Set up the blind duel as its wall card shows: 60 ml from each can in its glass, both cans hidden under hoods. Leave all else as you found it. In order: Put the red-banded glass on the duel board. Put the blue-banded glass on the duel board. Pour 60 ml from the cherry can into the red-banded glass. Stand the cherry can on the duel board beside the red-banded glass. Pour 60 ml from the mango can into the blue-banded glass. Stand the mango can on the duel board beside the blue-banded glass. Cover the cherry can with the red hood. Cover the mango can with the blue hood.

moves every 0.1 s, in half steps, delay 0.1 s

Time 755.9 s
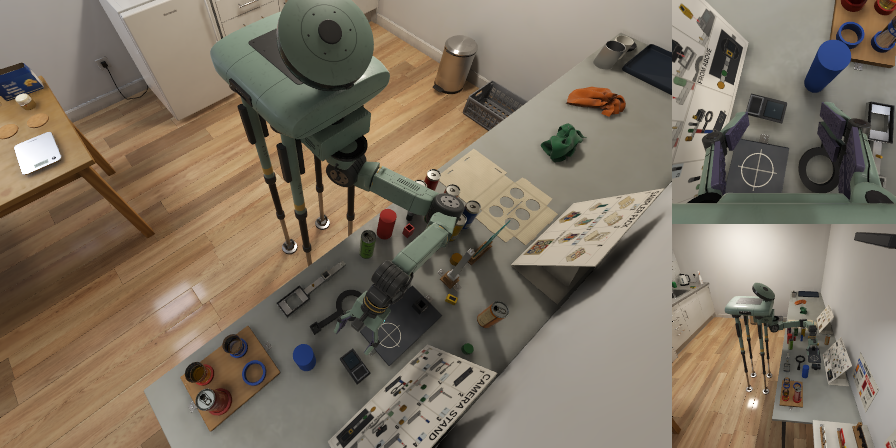C560 R515750302467586462424499565088e584730394

R614498523502500496500
R610498523
R612500523504500498500
R610500523e520514548
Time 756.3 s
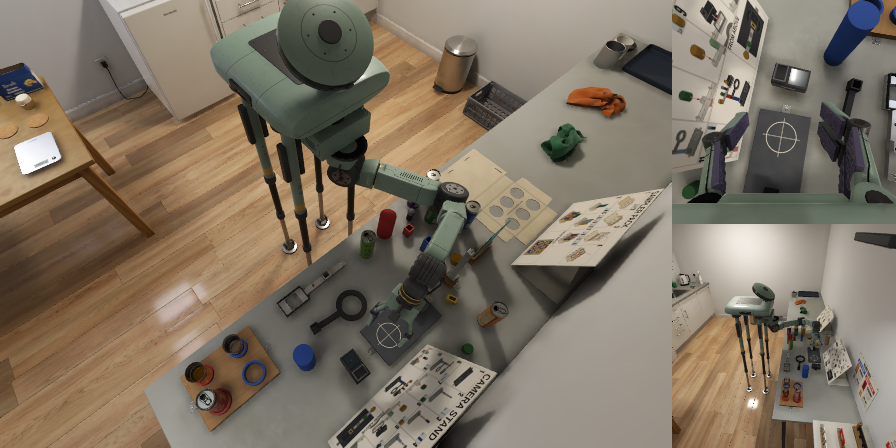C560 R535750306468587463424500565088e589732403

R610500523
R610500523502500498500
R610500525
R610500525504498496500
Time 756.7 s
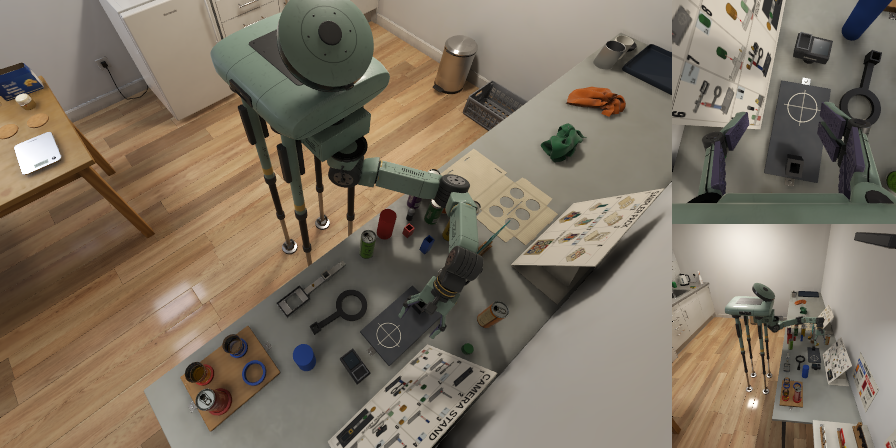C560 R558750312468588464424500565088e593734413

R612500525
R610498525502500496500
R612500525
R610500525502500498500
